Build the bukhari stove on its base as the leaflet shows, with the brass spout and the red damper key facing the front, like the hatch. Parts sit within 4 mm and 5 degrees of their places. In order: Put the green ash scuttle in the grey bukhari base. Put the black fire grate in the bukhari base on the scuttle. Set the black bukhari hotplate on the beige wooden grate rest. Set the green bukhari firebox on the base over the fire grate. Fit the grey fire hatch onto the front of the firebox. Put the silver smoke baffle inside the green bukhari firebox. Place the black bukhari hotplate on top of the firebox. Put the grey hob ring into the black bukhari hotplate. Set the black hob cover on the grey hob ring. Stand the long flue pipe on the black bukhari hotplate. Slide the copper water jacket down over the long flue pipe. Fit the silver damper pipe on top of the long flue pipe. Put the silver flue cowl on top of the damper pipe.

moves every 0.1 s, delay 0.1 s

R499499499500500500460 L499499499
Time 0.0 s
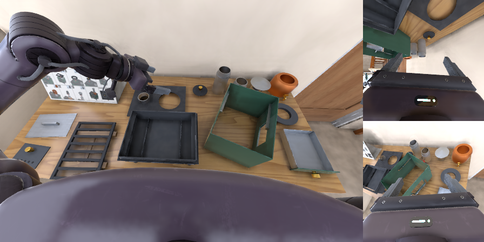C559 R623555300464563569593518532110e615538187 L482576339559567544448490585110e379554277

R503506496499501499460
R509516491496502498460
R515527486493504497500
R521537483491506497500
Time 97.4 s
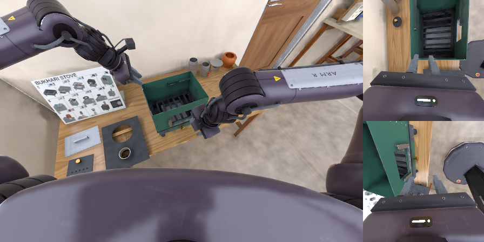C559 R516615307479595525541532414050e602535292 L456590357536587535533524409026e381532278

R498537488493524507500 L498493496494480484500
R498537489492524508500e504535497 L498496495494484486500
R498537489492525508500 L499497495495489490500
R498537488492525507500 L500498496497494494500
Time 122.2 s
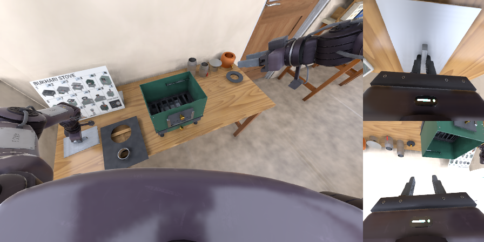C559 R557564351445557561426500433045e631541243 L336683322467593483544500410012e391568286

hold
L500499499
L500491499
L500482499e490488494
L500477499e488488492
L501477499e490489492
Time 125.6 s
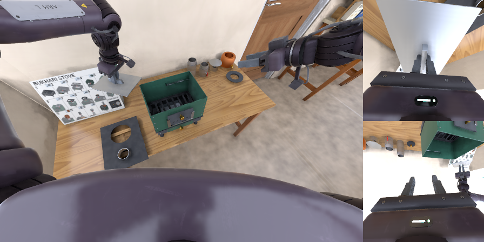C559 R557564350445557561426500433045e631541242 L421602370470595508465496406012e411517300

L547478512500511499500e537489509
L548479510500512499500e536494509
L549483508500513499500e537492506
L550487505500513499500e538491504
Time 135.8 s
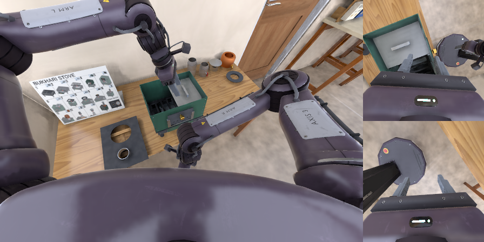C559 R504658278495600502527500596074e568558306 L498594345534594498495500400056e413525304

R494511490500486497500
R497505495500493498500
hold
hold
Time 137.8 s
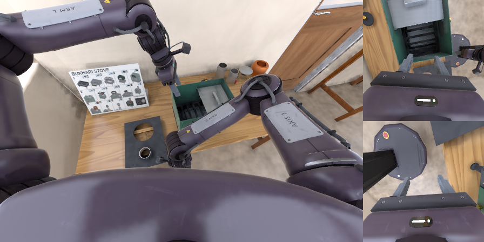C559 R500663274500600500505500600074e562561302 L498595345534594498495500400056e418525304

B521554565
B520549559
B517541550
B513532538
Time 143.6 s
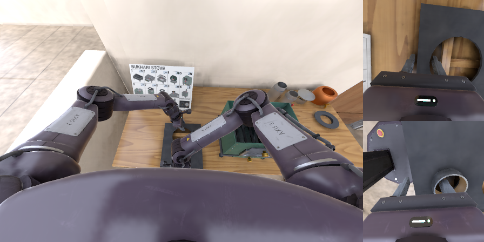C559 R501683274500600500504500600072e556572302 L505682345535594498496499400038e434572308

hold
hold
hold
R500498499 L500497499
R500490499 L500490499
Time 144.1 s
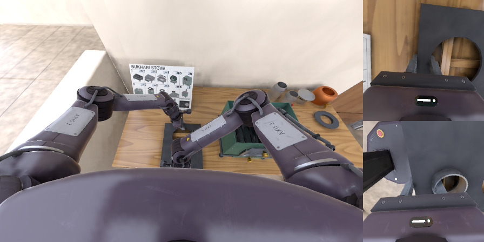C559 R500683274500600500504500600048e556572302 L505682345535594498496499400031e434572308

R500481499 L500481499e495486504
R499476499 L502474499e495484505
R499475498 L500474498
R499482499 L500482499
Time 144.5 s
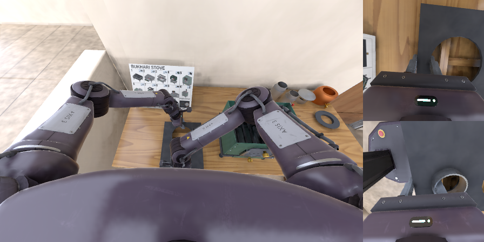C560 R501677273500600500504500600048e557569303 L505677344534594498496500400031e432567309

hold
R500497499
hold
hold
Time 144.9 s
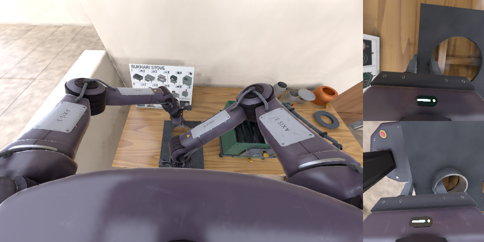C559 R501674274500600500504500600048e557567304 L505673345534594498496499400031e431566309

hold
R499496498 L500495498
R498496498
hold
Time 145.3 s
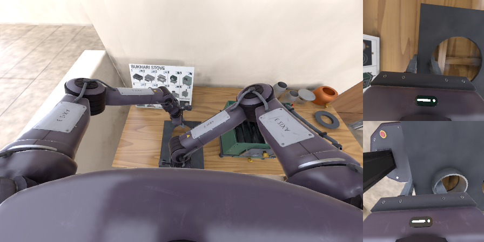C559 R500674273500600500505500600048e557567304 L505673344534594498495500400031e430566309

hold
hold
R503487501500494501500 L492486501500495500500
R505477504500489501500 L483476504500491500500
R506467507501486500500 L474466506500487499500
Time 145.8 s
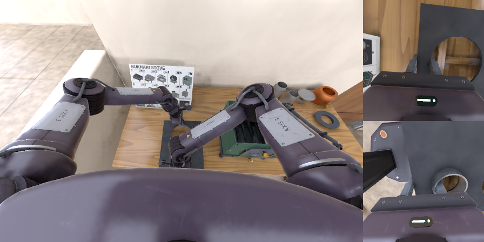C559 R501673274499600500502500600048e557566304 L504672345534594499498500400031e428565309

R508461509501483500500 L469461506500484499500
R509458513501481500500 L465457505500482499500
R510457514501481500500 L466457504500482499500e466480487
R509456516500481500500 L466457502500482500500e470479486
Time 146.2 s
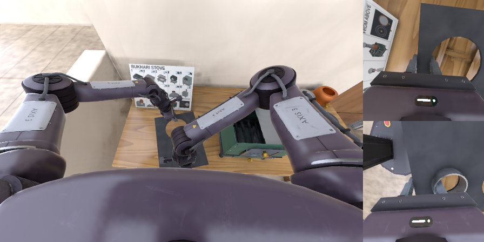C559 R504658278500600500478500598048e563553306 L491657348534594508522500402031e412558305

R509456518500481500500 L467456501500482500500e471483483
R508456519501481500500 L467456499500482500500e472483481
R507457520501481500500 L467456497501482500500e474482480
R506456522501481501500 L468457496501482500500e476485479
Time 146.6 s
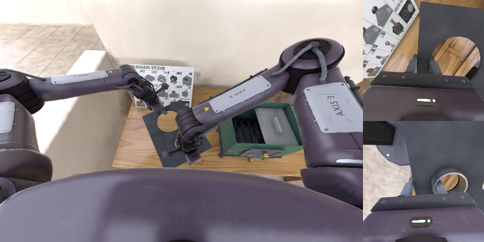C559 R508640286500600500452500587048e570538305 L475639349530594517548500412031e397549296

R505455523501481501500 L470456495500482500500
R504456524502482501500 L471456494500482500500
R503457525502482501500 L472457493501482500500
R501457526502482501500 L473458492501482500500
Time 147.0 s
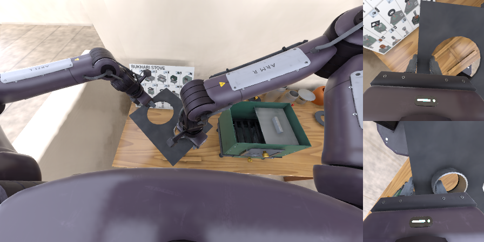C559 R511623296501600500428501570048e578524301 L461621348525594525571500429031e387543286

R500459525501483502500e506471486 L476460491500483500500e491488483
R500466520501487502500e502470485 L482468492500486500500e494489489
R500475513502492502500e500480489 L489476494500491500500
R500486506502496502500e501493495 L495486496500495500500
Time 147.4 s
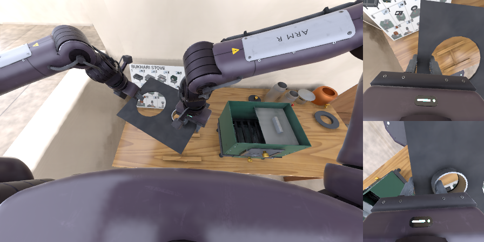C559 R511607307501600500413501550049e580512296 L451606345518594530586500449031e381538278

Re501498498 L499494498
R501495500
hold
hold
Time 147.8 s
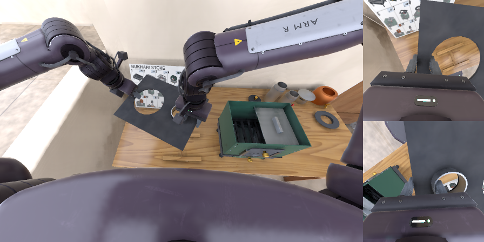C559 R511605309501600501411500546049e579510294 L449603344517594531588500452031e381537277

R500495498 B500494503
B500484507
B500473511
B501462514
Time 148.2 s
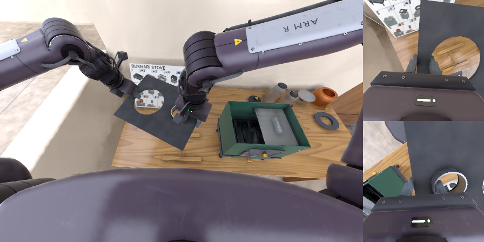C559 R512605309501600501411501546049e581510294 L450603344517594530588499452031e383537277

B501453518
B501446522
L500496498 B501441524
B502438525
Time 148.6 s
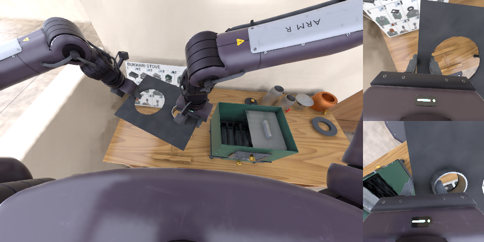C559 R512605309500600501411500546049e581510294 L450603344517594531588500452031e381537277

B502436526
B501437526
B501439524
B501444522
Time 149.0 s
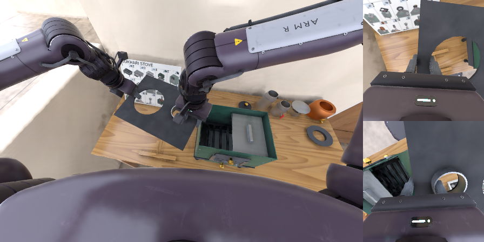C559 R511605309501600501411500546049e580510294 L449603344517594531588500452031e381537277

B501451520
B501459517
B501468513
B500479509
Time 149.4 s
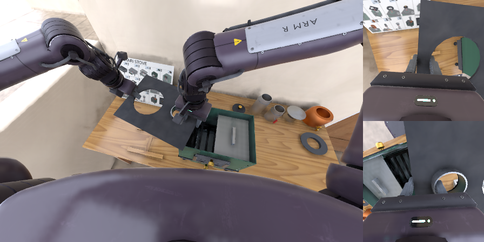C559 R511605309500600501411500546049e578510295 L449603344516594531588500452031e379538277

B500490504
B499494502
B497489505
B495478510
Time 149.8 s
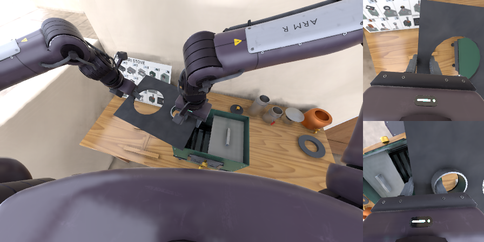C559 R511605309500600501411500546049e579510294 L449603344517594530588500452031e380538277

B493466514
B491456517
B489448520
B488442523
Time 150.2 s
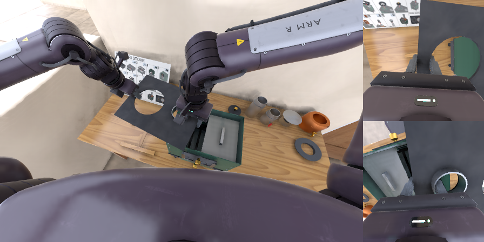C560 R512605309501600501411500546049e582510294 L450603344517594530588500452031e383537277

B487439525
B487438526
B487438526
B488439525
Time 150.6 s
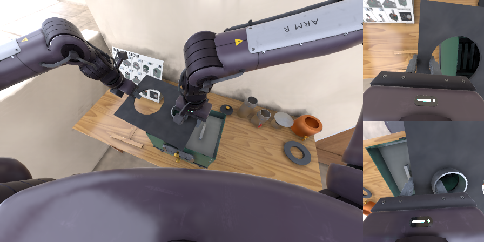C559 R511605309501600501411500546049e580510295 L449603344517594530588500452031e381538277

B489443524
B490449521
B491456518
B492465515
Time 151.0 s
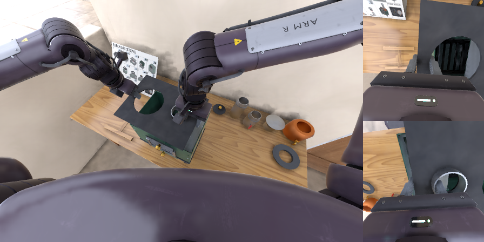C559 R511605310500600501411500546049e578510295 L449603345516594531588500452031e380538277

B494476510
B497486505
hold
hold
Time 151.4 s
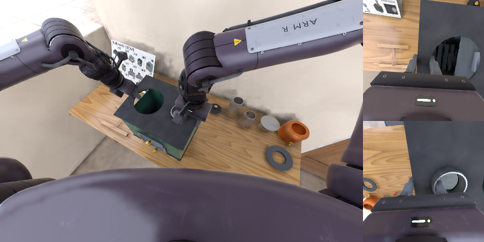C559 R511605310500600501411500546049e578510295 L449603345516594531588500452031e379538277

hold
hold
hold
hold
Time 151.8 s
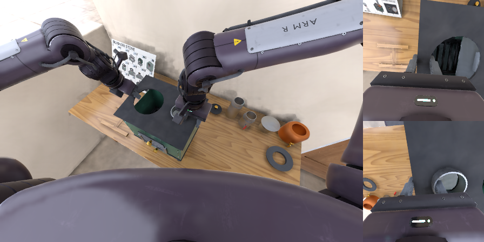C560 R511605309501600501411500546049e580510294 L449603344517594530588499452031e381538276

hold
hold
hold
hold
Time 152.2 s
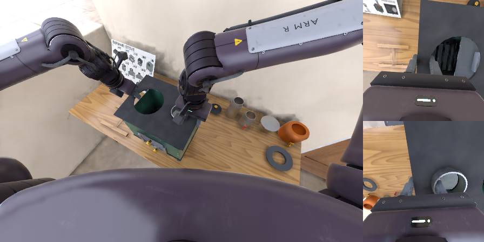C559 R511605309501600501411500546049e579510295 L449603344517594530588500452031e380538277

R500501496497501502500 L500500497497501502500
R499507495495501504500 L500505497495501504500e510494514
R500512496496501503500 L501511499496501503500e508494511
R500513498 L501512499e503500505
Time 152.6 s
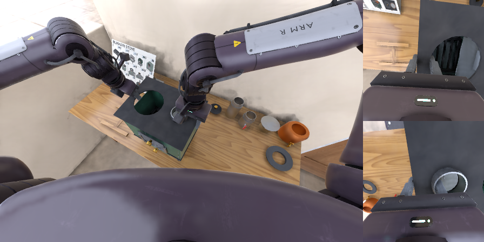C559 R511607309498600497412500547049e581512296 L449605344514596526587500452031e383536280

R500507497 L500506498501500500500e500502501
Le501501501
hold
hold
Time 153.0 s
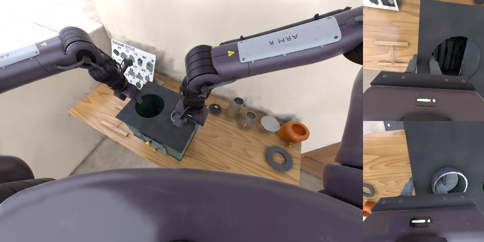C560 R510612308498600496412500548048e580515297 L449610344513596524587500451031e383537280

hold
L501496499
R502496499
R503495499
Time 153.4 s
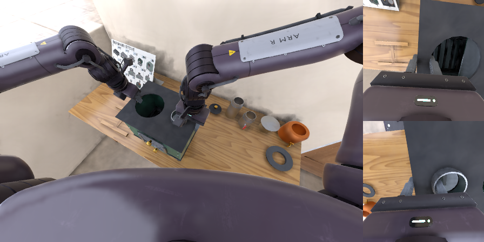C559 R510612308497600496412500548048e580515297 L449610344513596524587500451031e383537281

hold
hold
hold
R502496498499500501500 L500497498
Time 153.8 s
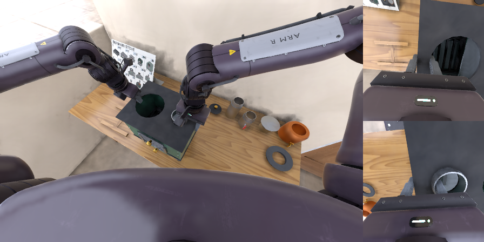C559 R511612309498600496412500547048e580515297 L449610344513596525587500451031e383537281

R501496497497500501500 L500499498499501500500
R501496496496501501500 L500501498497501500500
R501497496497501501500 L501502498497501500500
R502499497498500501500 L500502498
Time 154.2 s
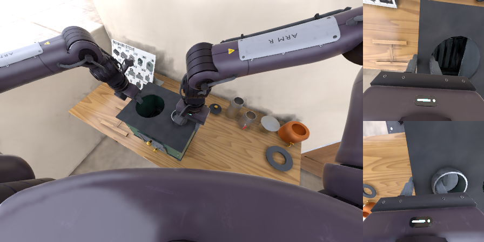C559 R510612308497600491412502548048e580515297 L449612344514597521587498451031e384537282

R502500498 L500501498
R501501498 L500501498
R501501497 L500501498
R502501498 L500502498
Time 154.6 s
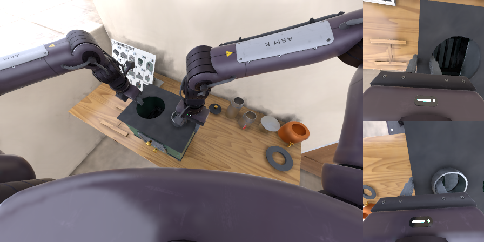C559 R510615308497600490412502548048e580517298 L449614344514597520587498451031e384538282

R502501498 L500502498
R502501497 L500502498
R502500498 L500500498
R502499498 L500498498
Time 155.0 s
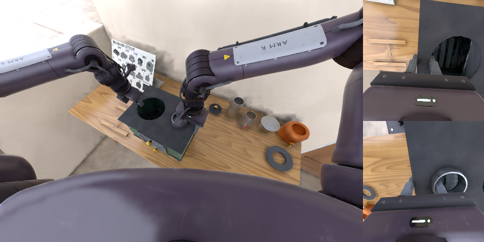C559 R510617308497600490412502548048e579518298 L449617344514597520587498451031e384539282

hold
L500498498
hold
R501496499 L501496498
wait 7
R501499498500500500522 L501499498500500500519
hold
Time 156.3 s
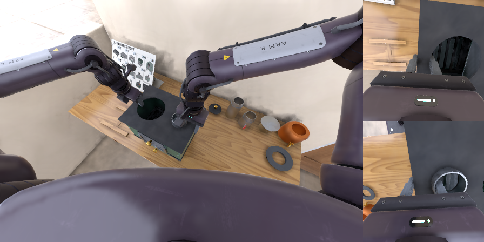C559 R510617308497599490412502548048e579518299 L449617344514597520587498451031e384539283

R502500498 L501501498
hold
hold
R501500498
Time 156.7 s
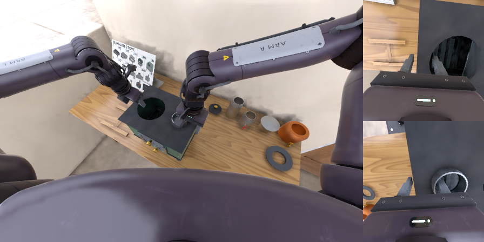C559 R510617308497600490412502548067e579518299 L449617344514597520587498451050e384539283

hold
L500499499
hold
hold
hold
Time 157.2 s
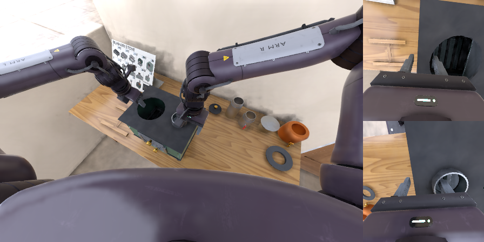C559 R510617308497599490412502548070e579519299 L449617344514597520587498451050e384539283

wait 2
R502490500 L500491497
R502477501 L498480495
R502465500500502500500 L495470493e497486493
R502457499501505500464e505477487 L492463494501501500500e495481489
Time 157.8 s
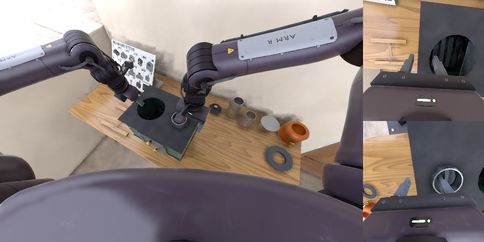C559 R511611309497599490412502548070e580516298 L448612343514597520587498451050e383538282

R505457495501512498500e504471483 L481466500504502498500e489489480
R508461489502521496500e503469480 L469474508507503496500e483501470
R514472487502526495500e509480482 L460481513509503494500
R523487487502527496500e515486481 L458483516510503493500
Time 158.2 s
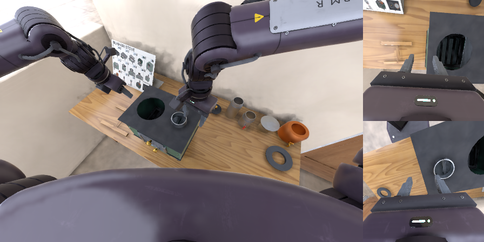C559 R513593306499600494427503568052e582504290 L437598345519594527585498448050e378534272

R533503489503527496500e521494483 L458485518511503494500
R542514490503527496500e527505487 L460484518511503494500
R547520491503528497500e532513489 L460485517511503494500
R548523491504528497500e533516488 L461485515511503495500
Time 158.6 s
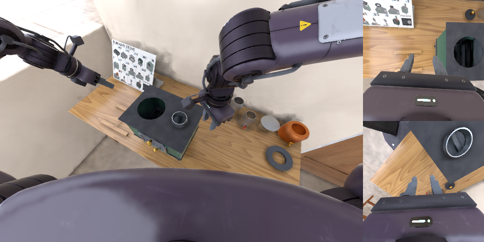C559 R529595302503600497461504592034e593502283 L418592354531586540582497443050e372540258

R548524490504527497500e532518485 L468488512509502496500
R548524490504527497500 L477491508506501497500
R548525491505527497500 L488495504503501498500
R548525492505527497500 L497498501
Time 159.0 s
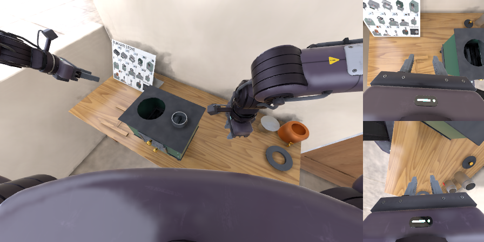C559 R550607298507600502503498600034e609510275 L405587359537579549580499440050e371542252

R547526493505527499500
R545526493506527500500
R543526493507527500500
R540526494508526501500
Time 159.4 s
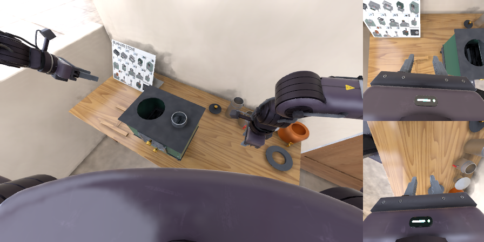C559 R570619295510599506544490589034e623524262 L405587359538579549580499440050e370542252

R538526496508526501500
R536525497508527502500
R535524497508527502500
R534523497508527502500e502527456
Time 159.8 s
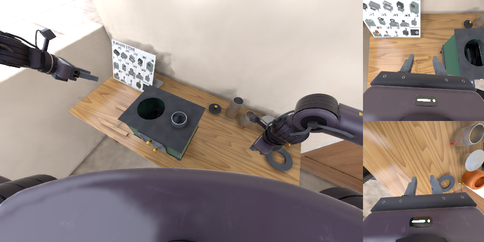C559 R586630293511599513577483562034e631541240 L405587360538579549580499440050e370542252

R534523497508526502500e498513462
R534522497508526502500e497502467 L500499499
R535522496508528502500e496501470
R533521497508527502500e496502476
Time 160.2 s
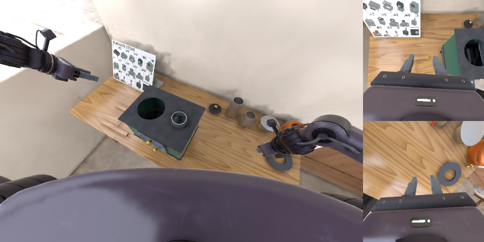C559 R601641292514597519595481524034e631549222 L405587360538579549580499440050e370542252

R532522497508527502500e497500483
R532522496508527502500e498496489
R532522496508526502500e500494494
R533523496508526503500e501493500
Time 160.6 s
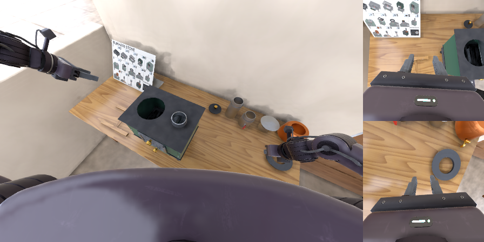C559 R615651290521595523597484480034e629549214 L405587360538579549580499440050e370542252

R534523496508526503500e502493506
R536524495508526502500e503494512
R536525495508526502500e503497516
R535525495508525502500e503501518
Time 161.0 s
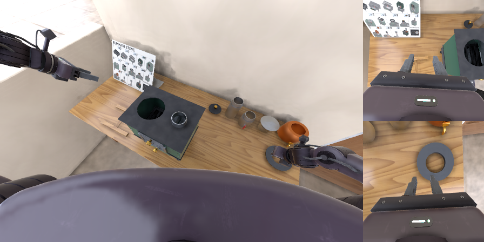C559 R631662288527593525581492442034e630546216 L405587360538579549580499440050e370542252

R530520496507521502500e503501517
R523515496505515501500e502502515
R513508497503509500500
R504502499
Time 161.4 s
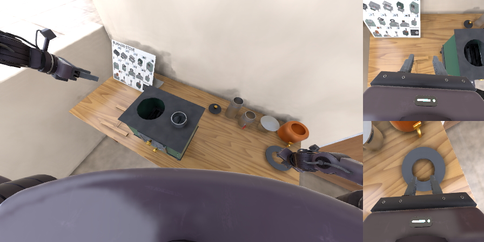C559 R643671287532591525561500421034e631546223 L404587360537579549580499440050e370542252

R500499499500500500500
R500499499
hold
hold
R499500500
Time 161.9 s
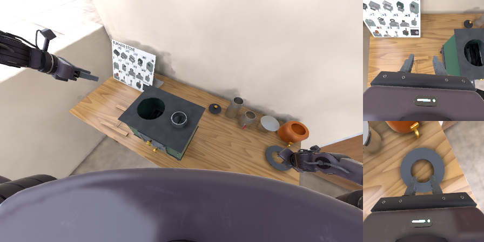C559 R644671287532591525560500420034e631546223 L404587360538579549580499440050e370542252

R498500500 L500500499
hold
hold
R503508503
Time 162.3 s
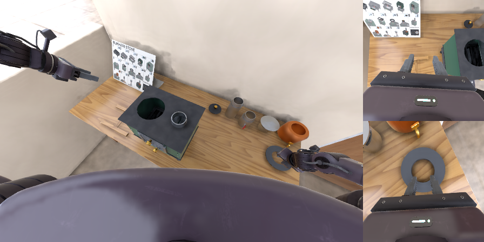C559 R643671287532591525560500420034e631546224 L405588360538579549580499440050e370542252

R506517506
R506521507
R506520506
R506517505
